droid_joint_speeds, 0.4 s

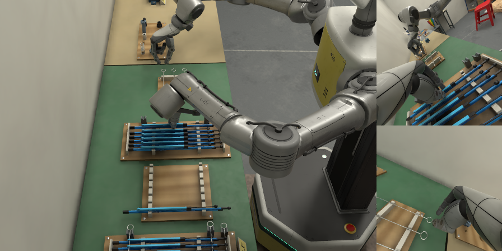R joints 56 62 -37 100 -118 74 -129, 666 -230 50, 2 21 -98, 100 -7 0, 4, tips 16 36 134, 17 65 136, 7 47 80, -11 43 72. L joints 88 59 -80 101 124 -51 -45, 631 101 45, 2 -6 -100, 5 100 -6, 0, tips 17 -42 135, 26 -59 136, 6 -58 135, -11 -46 60. Torso joints 503. Base. Camera 621 1062 1002, -3 -70 -71, -100 4 0

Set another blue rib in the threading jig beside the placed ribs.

[0.00, 0.00, 0.00, 0.00, 0.00, 0.00, 0.00, 0.97, 0.000, 0.000, 0.000, 0.000, 0.000, 0.000, 0.000, 0.000, 0.000, 0.000, 0.000, 0.000, -0.01, -0.01, 0.00, 0.00, -0.01, 0.01, 0.00, 1.00, 0.003, 0.026, 0.007, 0.004, -0.015, 0.004, 0.001, -0.012, 0.004, 0.000, 0.000, 0.000, 0.000, 0.000, 0.000, 0.000]
